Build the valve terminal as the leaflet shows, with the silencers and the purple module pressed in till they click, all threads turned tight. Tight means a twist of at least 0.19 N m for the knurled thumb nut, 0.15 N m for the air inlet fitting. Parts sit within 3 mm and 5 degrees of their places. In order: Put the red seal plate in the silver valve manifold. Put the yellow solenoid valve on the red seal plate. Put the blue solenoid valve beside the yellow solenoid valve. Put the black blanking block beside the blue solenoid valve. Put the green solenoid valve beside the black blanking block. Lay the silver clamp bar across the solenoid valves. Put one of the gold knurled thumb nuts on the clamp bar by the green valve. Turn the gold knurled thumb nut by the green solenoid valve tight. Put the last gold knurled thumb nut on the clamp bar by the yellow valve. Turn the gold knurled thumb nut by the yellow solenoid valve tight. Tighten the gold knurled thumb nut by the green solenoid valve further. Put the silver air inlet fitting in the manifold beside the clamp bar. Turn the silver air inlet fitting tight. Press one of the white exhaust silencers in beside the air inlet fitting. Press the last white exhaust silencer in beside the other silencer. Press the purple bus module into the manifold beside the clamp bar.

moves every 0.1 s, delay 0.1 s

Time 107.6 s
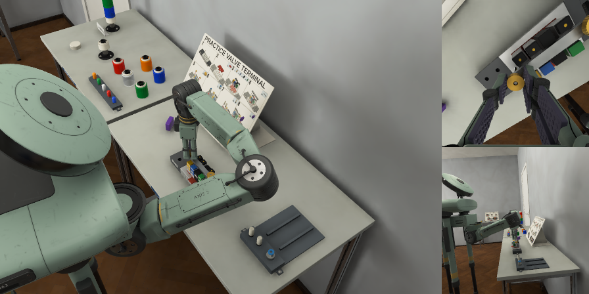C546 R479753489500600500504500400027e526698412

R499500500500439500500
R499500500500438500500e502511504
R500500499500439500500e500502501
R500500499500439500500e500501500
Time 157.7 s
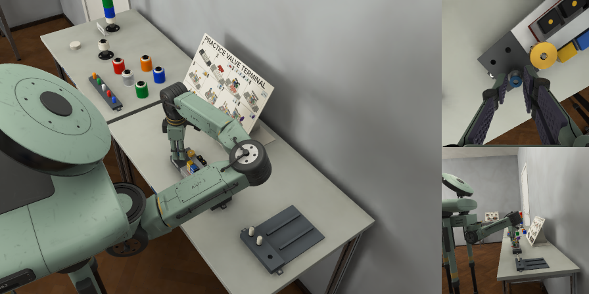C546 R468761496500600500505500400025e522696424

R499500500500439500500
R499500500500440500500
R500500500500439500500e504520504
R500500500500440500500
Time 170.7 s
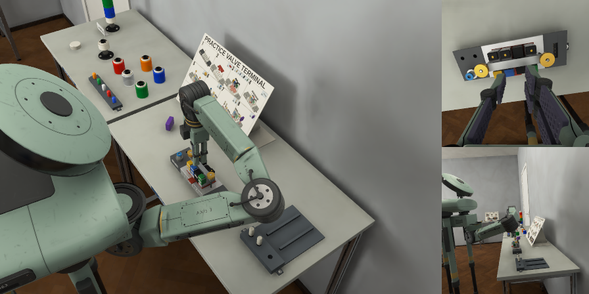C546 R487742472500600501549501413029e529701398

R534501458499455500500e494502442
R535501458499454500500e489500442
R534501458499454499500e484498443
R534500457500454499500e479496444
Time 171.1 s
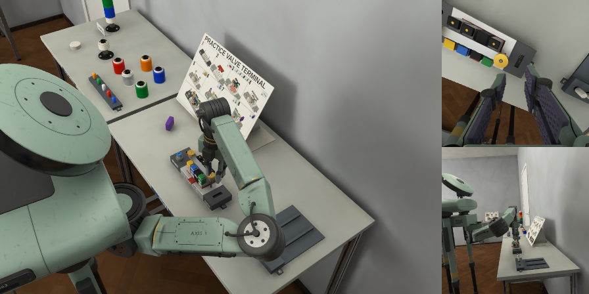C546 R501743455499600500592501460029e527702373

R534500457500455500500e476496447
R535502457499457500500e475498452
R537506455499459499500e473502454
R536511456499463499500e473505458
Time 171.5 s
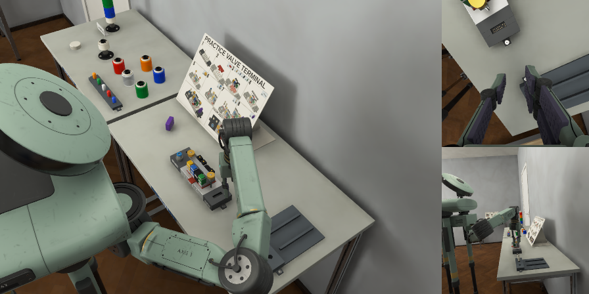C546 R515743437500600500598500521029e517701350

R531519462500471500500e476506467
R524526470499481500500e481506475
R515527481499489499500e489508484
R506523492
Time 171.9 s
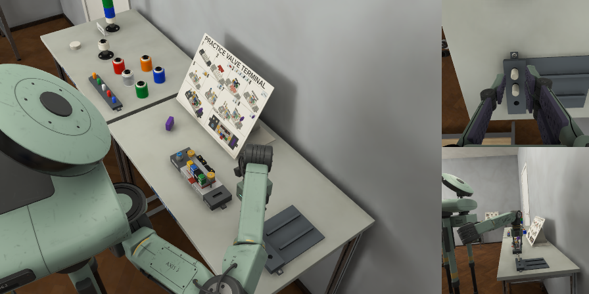C546 R527752421499600500584501555029e507704335

R502514499
R500506501500500500500
hold
hold
R499501498
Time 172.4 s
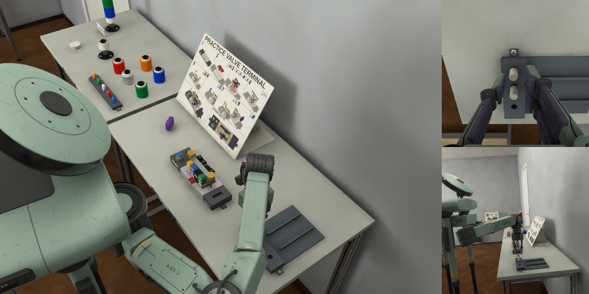C546 R527757421500600500582500557029e506707333

R499504497
R499508498
R500511499500500500492
R500512500
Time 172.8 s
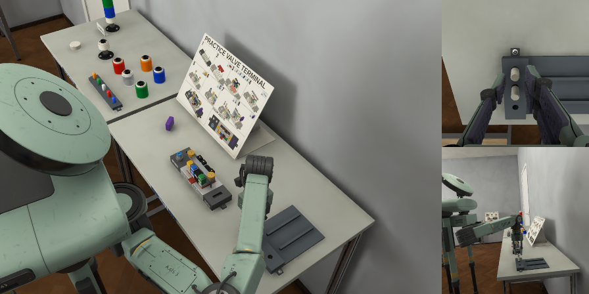C546 R527759420500600500582500557029e506708333

R500510500
R500506500
hold
hold
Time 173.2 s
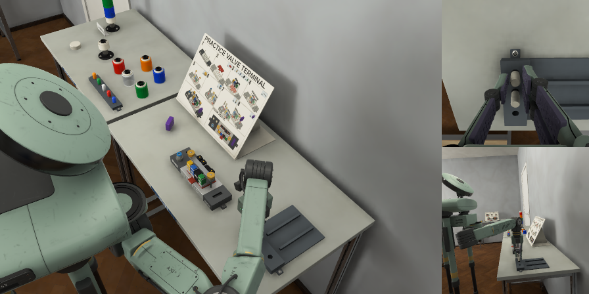C546 R527763420500600500582500557021e506710332

R500500500500500500479
hold
hold
hold
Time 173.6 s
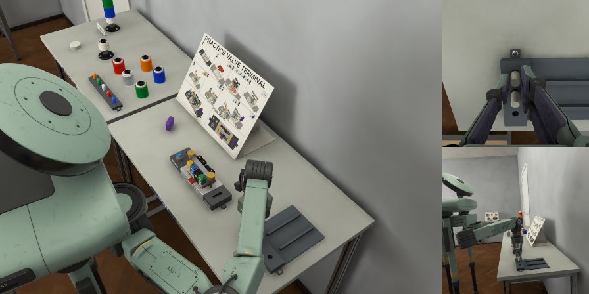C546 R527763420500600500582500557014e506710332

hold
hold
hold
hold
R500484501
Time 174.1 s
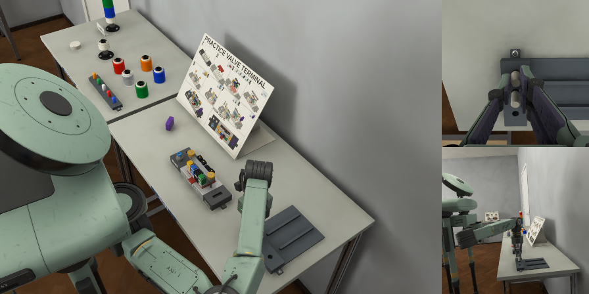C546 R527763420500600500582500557013e506710332

R499467504
R496455517
R492453533
R486460549
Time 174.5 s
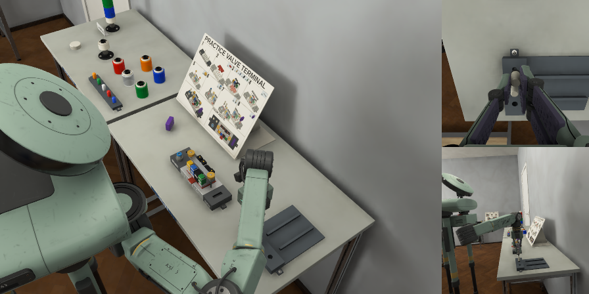C546 R527751422500600500582500557013e507704335

R481472557
R476483561
R473489562e522486560
R468494562e522495563
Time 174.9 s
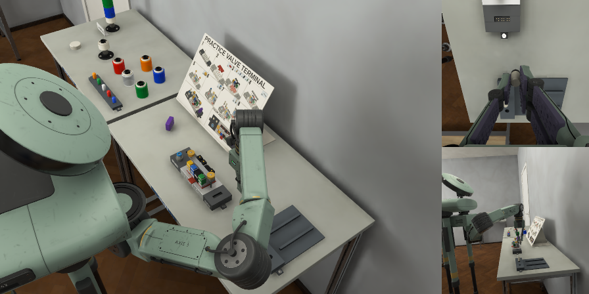C546 R519738445500600499582500557013e516691356

R466498559e516495563
R462500558e514501566
R459500555501499500500e510504566
R455501554e503501566
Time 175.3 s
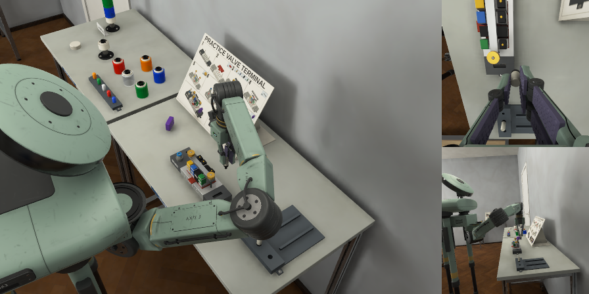C546 R506736470500600499582501557013e524689383

R452501551e499505567
R450505546e494507564
R452512541e490504556
R469529526e494508535
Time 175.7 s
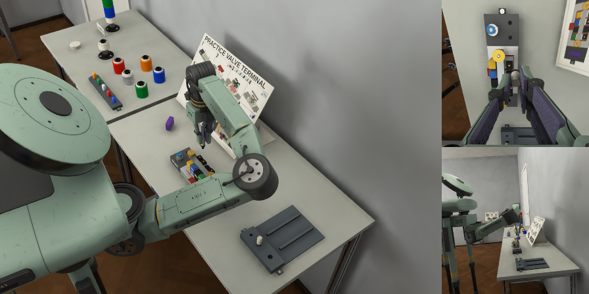C546 R486737491500600499582501557013e524691411

R486544512e502517516
R498544502
R500533499
R501517499
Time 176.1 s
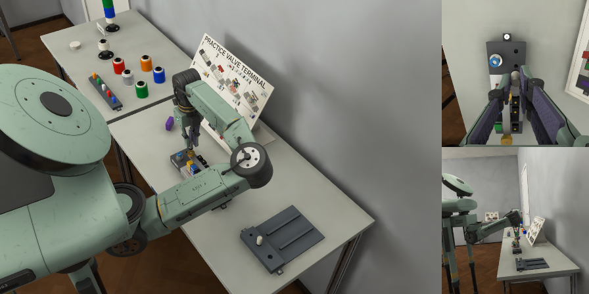C546 R478752499500600500582500557013e523696421

R501506499
hold
R500500500
hold
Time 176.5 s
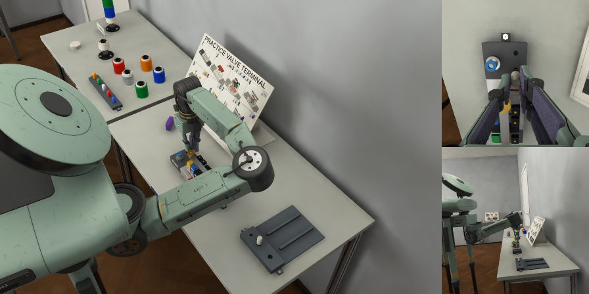C546 R478756498500600500582500557013e524698420

R500502500
R500503500
R500504500
R500505500
R500505500
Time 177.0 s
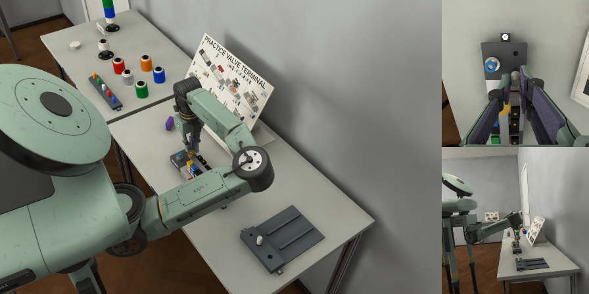C546 R478757498500600500582500557013e524698421

R500505500
R500505500
R500505500
R500505500
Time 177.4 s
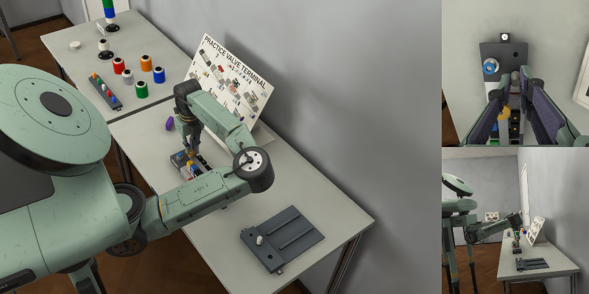C546 R478759498500600500582500557013e525699421

R500505500
hold
hold
hold
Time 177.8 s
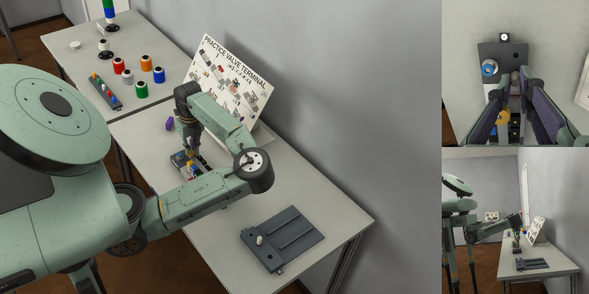C546 R478761498500600500582500557013e525700421

R500502500
R500504500
R500506500
R500508500
R500509500
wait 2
R500504500
R499501500
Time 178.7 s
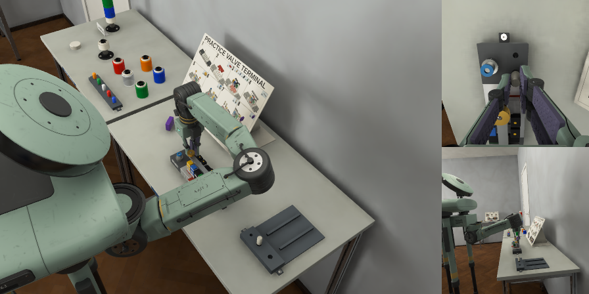C546 R478761498500600500582500557013e525700421

R499499500
R499497500
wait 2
R500500500500500500500
hold
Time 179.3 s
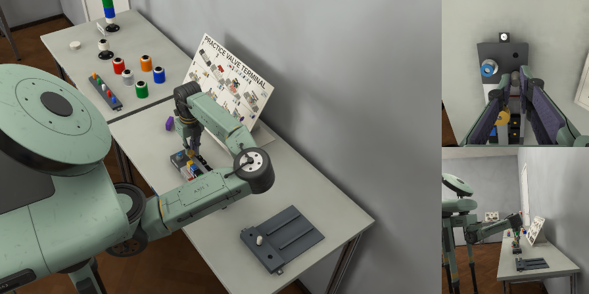C546 R478761498500600500582500557013e525700421

hold
hold
R500500500500500500510
R500500500500500500509
hold
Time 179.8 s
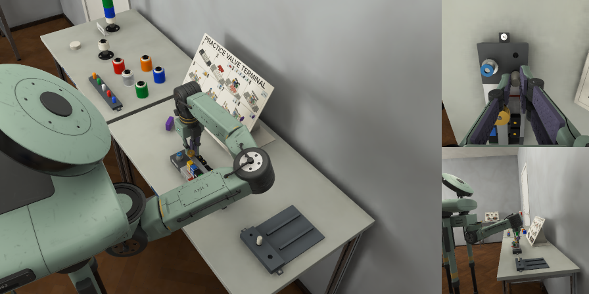C546 R478761498500600500582500557013e525700421

hold
hold
hold
R500484500
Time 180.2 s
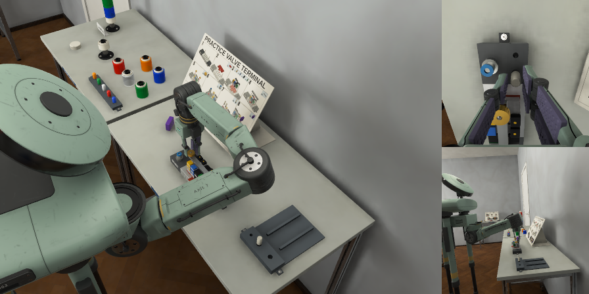C546 R478761498500600500582500557022e525700421

R500468499
R503454495
R509450487499500500506
R519460471
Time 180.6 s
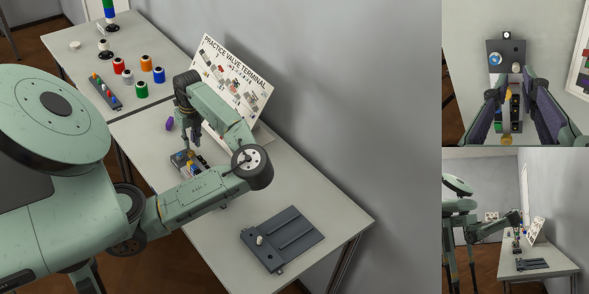C546 R479747497500600500582500557022e523695419

R528476456
R534490448500500500500
R535497447
R536500446
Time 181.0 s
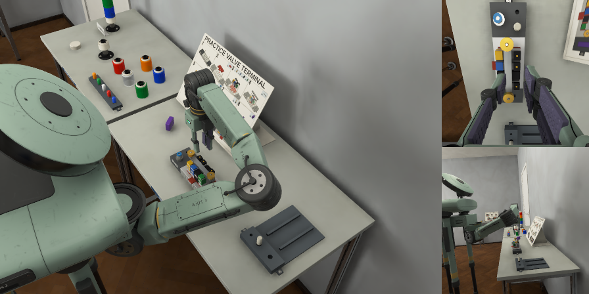C546 R490738479500600501582500557028e526692401

R535501446
R536501444e494514436
R535501446e485504437
R535501446e481505439
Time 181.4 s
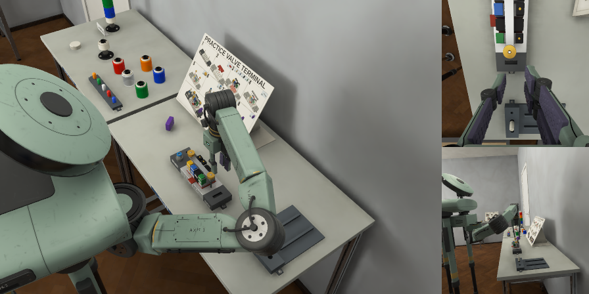C546 R504737457500600501582500557028e526698374

R535501446499501500500e474500440
R535504446e471503444
R535507446e466498448
R534514448e469506454
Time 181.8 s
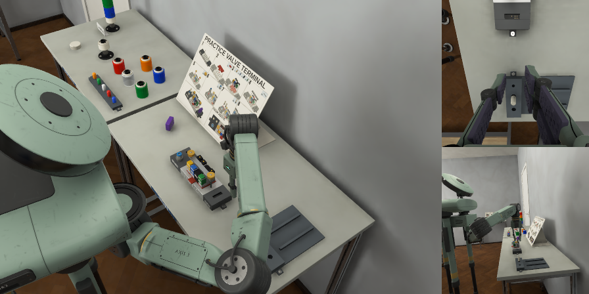C546 R519738434500600501582500557028e515699349

R533520450e469505460
R525528461e474506470
R520534470e481509478
R511532483e492514487
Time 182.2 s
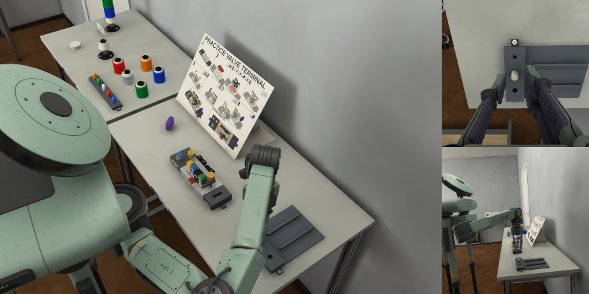C546 R531748415499600500582500557028e503701332

R504525493
R500514499
R500505500
hold
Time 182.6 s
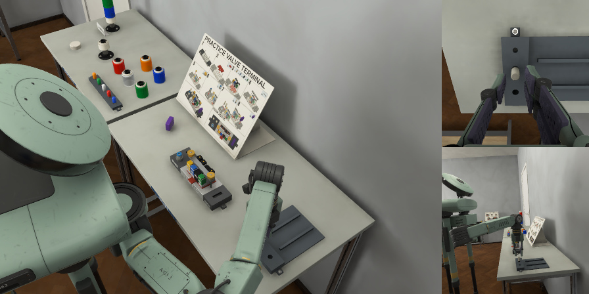C546 R532756412500600500582500557028e500706329

R500500500
R500501500
R500508500
R501515499500500500493
R500515499
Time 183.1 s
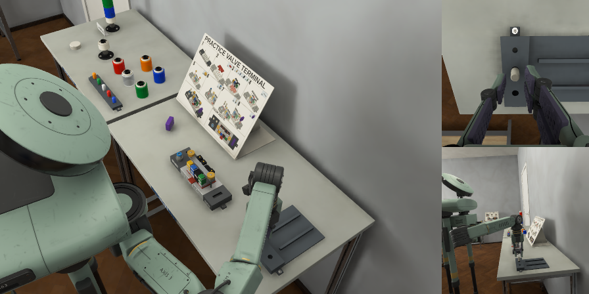C546 R533759412500600500582500557028e501707328

R500511500
R500506500
hold
R500500500
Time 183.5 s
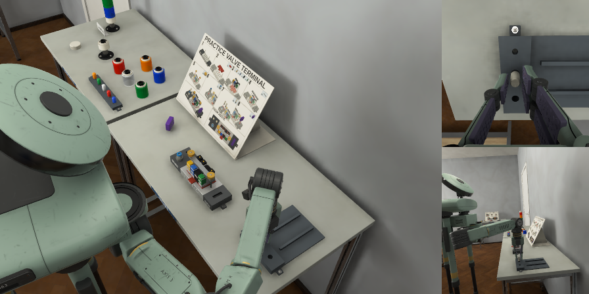C546 R533763412500600500582500557021e501709328

R500500500500500500479
hold
R500500500
hold
hold
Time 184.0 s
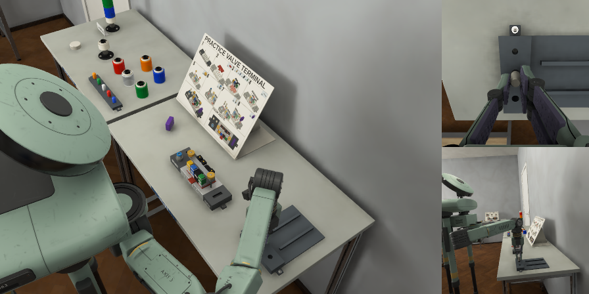C546 R533763412500600500582500557014e501709328

hold
hold
hold
R500486500
